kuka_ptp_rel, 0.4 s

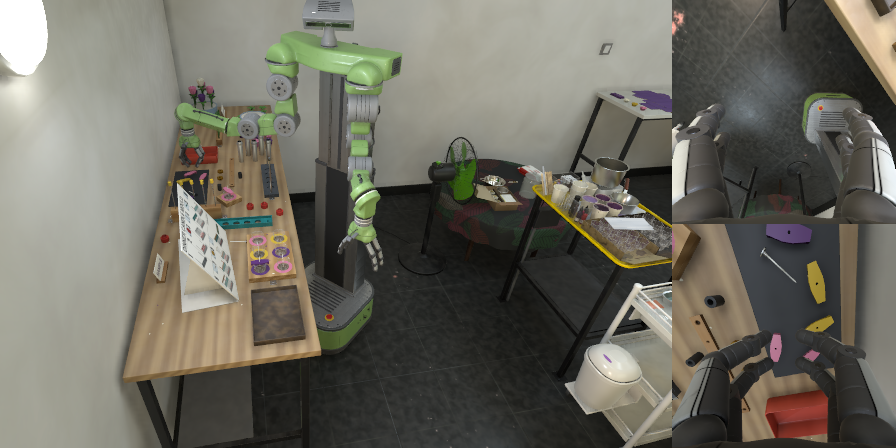R joints 63 -5 72 36 46 -128 36, 288 -609 118, 0 0 -100, 59 -80 0, 26, tips 18 -21 147, 18 21 147, -18 21 147, -18 -21 147. L joints 36 -25 82 52 54 -140 108, 397 428 144, 0 0 -100, 0 -100 0, 126, tips 18 74 147, 18 -74 147, -18 -74 147, -18 74 147. Torso joints 805. Base. Camera 1407 1015 1122, -67 -46 -58, -59 81 4

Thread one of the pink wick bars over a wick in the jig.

R: PTP_REL {A1 5.58, A2 -0.52, A3 -5.09, A4 1.34, A5 -3.99, A6 6.71, A7 -3.68}
R: GRIP(25.7)
L: PTP_REL {A1 -0.07, A2 0.15, A3 -0.08, A4 -0.11, A5 -0.04, A6 0.03, A7 0.04}
